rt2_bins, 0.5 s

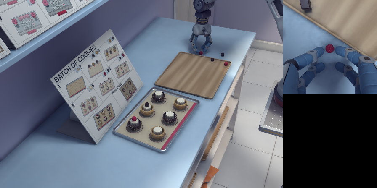R 791 -232 886, 0 0 -100, 82 57 0, 21, tips 18 -18 146, 18 18 147, -18 18 146, -18 -18 147. Camera 328 1240 1743, 39 -69 -60, -88 -46 -5

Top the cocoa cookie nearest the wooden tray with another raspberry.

0 128 129 122 128 128 128 254 128 131 129 128 123 128 128 122 129 128 133 128
